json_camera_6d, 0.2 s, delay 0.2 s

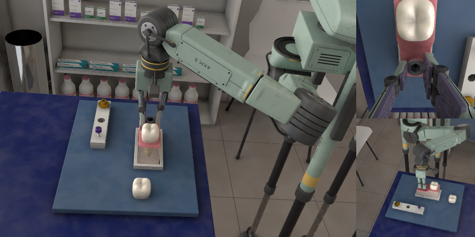R -69 -6 1000, -11 78 62, -99 -6 -10, 24. Camera 725, 11 -78 -62
{"arm": {"position": [-0.069, -0.006, 1.000], "rotation": [0.037, 0.623, -0.782, -0.993, -0.063, -0.098], "gripper": 0.024}}

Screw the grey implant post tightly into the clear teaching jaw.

{"arm": {"position": [-0.070, -0.004, 1.001], "rotation": [-0.783, 0.315, -0.537, -0.612, -0.544, 0.573], "gripper": 0.000}}
